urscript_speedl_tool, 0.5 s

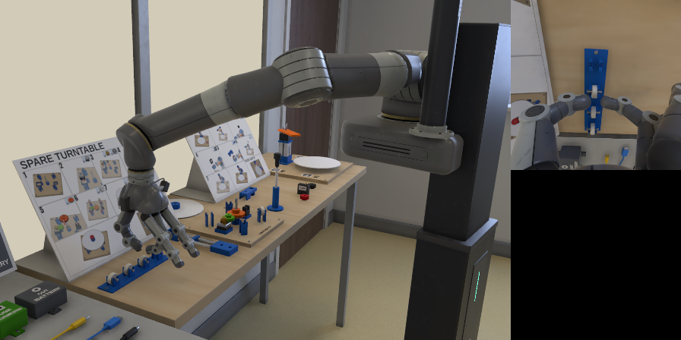R -252 509 1090, 1 100 0, 89 0 -47, 15, tips 0 -20 158, 30 125 157, 0 18 160, -30 124 157. Base. Camera 1356, 1 27 96, 100 -3 0

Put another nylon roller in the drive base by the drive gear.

speedl(in_tool([0.001, -0.001, 0.032, 0.00, 0.00, 0.00]), a=5)
rq_move(229)
set_thumb([0.000, 0.000, 0.000])
set_index([0.000, 0.000, 0.000])
set_middle([0.000, 0.000, 0.000])
set_ring([0.000, 0.000, 0.000])
set_base([0.000, 0.000, 0.000])
